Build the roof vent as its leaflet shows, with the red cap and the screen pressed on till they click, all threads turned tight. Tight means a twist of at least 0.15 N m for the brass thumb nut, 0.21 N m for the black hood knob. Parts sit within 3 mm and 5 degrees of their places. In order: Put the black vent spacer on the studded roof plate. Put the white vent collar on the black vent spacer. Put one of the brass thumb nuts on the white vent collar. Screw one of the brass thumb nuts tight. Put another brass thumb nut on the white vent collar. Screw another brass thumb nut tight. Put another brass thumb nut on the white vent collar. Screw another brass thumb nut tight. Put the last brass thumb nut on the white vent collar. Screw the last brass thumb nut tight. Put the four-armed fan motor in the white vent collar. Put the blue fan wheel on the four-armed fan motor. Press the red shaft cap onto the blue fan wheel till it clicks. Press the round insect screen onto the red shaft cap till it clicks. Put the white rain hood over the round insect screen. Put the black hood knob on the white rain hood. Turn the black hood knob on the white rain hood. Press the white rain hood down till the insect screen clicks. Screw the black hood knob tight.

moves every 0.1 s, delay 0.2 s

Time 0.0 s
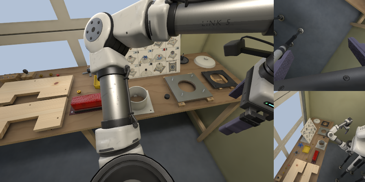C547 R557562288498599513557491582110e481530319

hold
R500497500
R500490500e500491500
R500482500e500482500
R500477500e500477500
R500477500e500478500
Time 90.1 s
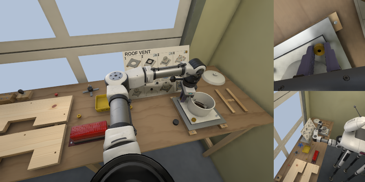C547 R565636358500600500507500600021e479581332

R499500499500558500500
R499500499500560500500e499497500
R499500500500560500500
R499500500500561500500e499496500
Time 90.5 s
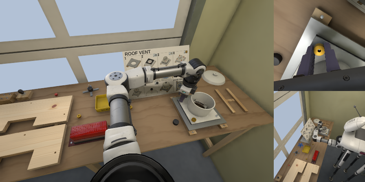C547 R565636358500600500574500567021e479580332

R499500500500561500500
R499500500500560500500e500499500
R499500500500560500500
R500500501500560500509e500498500
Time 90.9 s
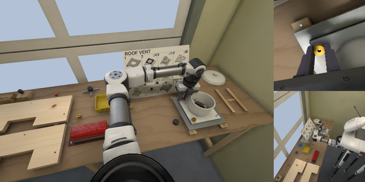C547 R565636358500600500599500485021e479580332

R500500501499560500500
R500500501500553500510e500498500
R500500501500513500500
R500500501500470500500e500499500
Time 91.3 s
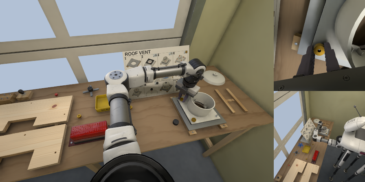C547 R565637358499600500555500417021e479580332

R500501500499448500500
R500500499500444500500e500501500
R501500499500443500500e500500500
R500499500500443500500
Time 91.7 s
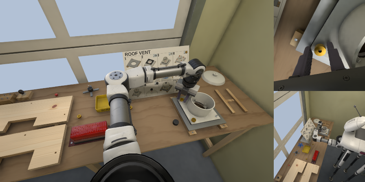C547 R565637358500600499592500462031e479580332

R500500500500443500500e500501500
R500500500500444501500
R500500500500444501500e500501500
R500500500500443500500
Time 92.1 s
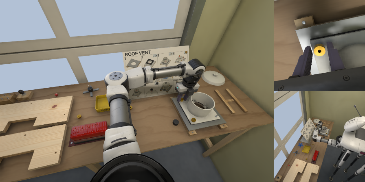C547 R565637358500600500591500542031e480581332

R500500500500443500500e500501500
R501500500500444500500
R501500500500444500500e500500500
R500500499500443500500
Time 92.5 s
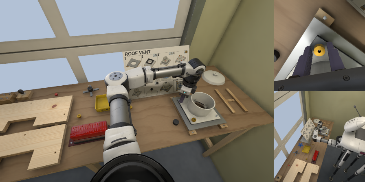C547 R565637359500600500530500595031e479581332

R500499500500443501500e500499500
R500500500500444501500
R500500500500444500500e500500500
R500500500500443500500
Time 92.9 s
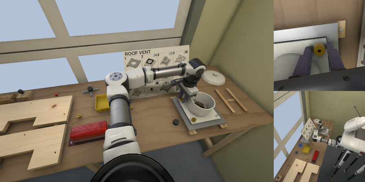C547 R565636358499600500450500587031e480581332

R500500500500443500500
R501500500500444500500e501503500
R500500500500444500500
R500500500500443500500e500500500
